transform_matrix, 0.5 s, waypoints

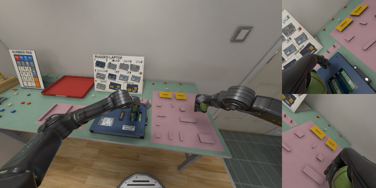R 429 -305 908, -1 0 -100, 100 -1 -1, 0, tips 21 44 80, 17 46 124, 6 43 75, -10 41 66, -23 39 59. L 466 34 858, 0 1 -100, -97 26 1, 76, tips 15 -2 124, 24 -92 125, 7 -92 126, -10 -40 66, -22 -39 60. Base. Head 0 42. Camera 105 -2 1321, 74 0 -67, 0 -100 0
right matrix: 0.012 1.000 -0.008 0.429 1.000 -0.012 0.004 -0.305 0.004 -0.008 -1.000 0.908; gripper: 0.000; thumb: 0.021 0.044 0.080; index: 0.017 0.046 0.124; middle: 0.006 0.043 0.075; ring: -0.010 0.041 0.066; little: -0.023 0.039 0.059
left matrix: -0.258 -0.966 -0.003 0.466 -0.966 0.258 0.009 0.034 -0.008 0.006 -1.000 0.858; gripper: 0.076; thumb: 0.015 -0.002 0.124; index: 0.024 -0.092 0.125; middle: 0.007 -0.092 0.126; ring: -0.010 -0.040 0.066; little: -0.022 -0.039 0.060
base: 0.000 0.000 0.000
head: 0.000 0.734

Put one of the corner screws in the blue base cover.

right matrix: 0.012 1.000 -0.008 0.430 1.000 -0.012 0.005 -0.305 0.005 -0.008 -1.000 0.908; thumb: 0.021 0.044 0.081; index: 0.017 0.048 0.125; middle: 0.006 0.044 0.075; ring: -0.010 0.040 0.067; little: -0.022 0.038 0.060
left matrix: -0.258 -0.966 -0.004 0.466 -0.966 0.258 0.010 0.033 -0.009 0.007 -1.000 0.857; thumb: 0.015 -0.001 0.125; little: -0.021 -0.039 0.060
base: -0.005 -0.017 -0.121
